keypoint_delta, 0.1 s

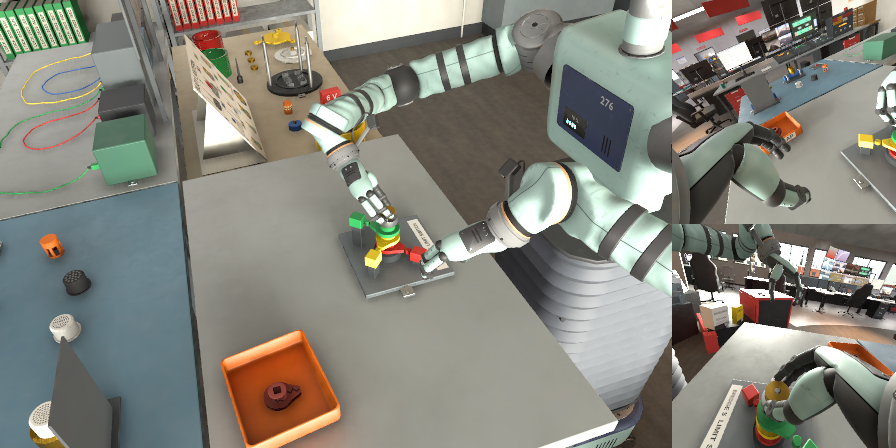R 51 628 768, 57 82 -2, -4 0 -100, 27, tips 13 20 105, 20 59 106, 6 61 105. L 127 564 553, -14 92 37, 93 0 36, 48, tips 13 -8 105, 20 -70 106, 5 -70 106. Base. Camera 754, -5 65 76, 100 7 0

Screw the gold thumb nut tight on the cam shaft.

R500500500499501482501501520t503528489i498484495m499486495 L500500500t500500500i500500500m500501500 B500500500
